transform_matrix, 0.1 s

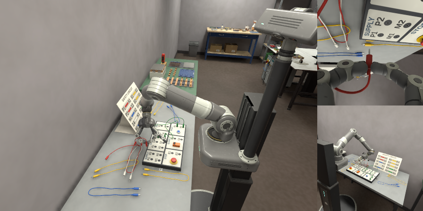R 484 -44 987, -13 70 -71, -99 -12 7, 4, tips 0 -17 158, 30 125 157, 0 11 161, -30 126 155. Base. Camera 303 886 1844, 10 -85 -51, -99 -13 2
matrix: 0.037 -0.991 -0.132 0.484 -0.708 -0.119 0.696 -0.044 -0.705 0.068 -0.706 0.987; gripper: 0.004; thumb: 0.000 -0.017 0.158; index: 0.030 0.125 0.157; middle: 0.000 0.011 0.161; ring: -0.030 0.126 0.155
base: 0.000 0.000 0.000

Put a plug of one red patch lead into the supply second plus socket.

matrix: 0.153 -0.969 -0.192 0.450 -0.682 -0.245 0.689 -0.052 -0.715 0.026 -0.699 0.966; gripper: 0.000; thumb: 0.000 -0.005 0.151; index: 0.030 0.126 0.156; middle: 0.000 -0.008 0.149; ring: -0.030 0.126 0.156
